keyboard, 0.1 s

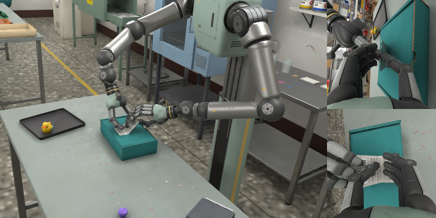R -124 708 1311, 37 82 -44, -87 14 -47, 8, tips 0 -14 145, 23 12 146, 0 12 147, -23 10 146. L -68 689 1344, -93 34 13, 36 91 19, 8, tips 0 8 143, 23 -18 147, 0 -18 145, -23 -18 147. Base. Camera 805, 3 42 90, 100 -8 0

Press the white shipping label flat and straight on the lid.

R> x1
